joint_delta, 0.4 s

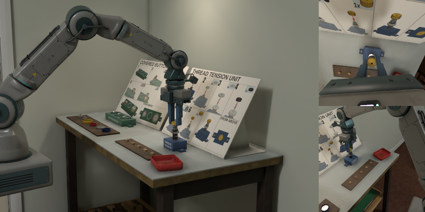R joints 33 38 19 82 -13 62 161, 606 -211 102, 1 0 -100, 11 -99 0, 26. Torso joints 425. Camera -390 -1490 469, 58 80 -19, 81 -59 0

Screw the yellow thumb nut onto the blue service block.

R489499482500512499554492
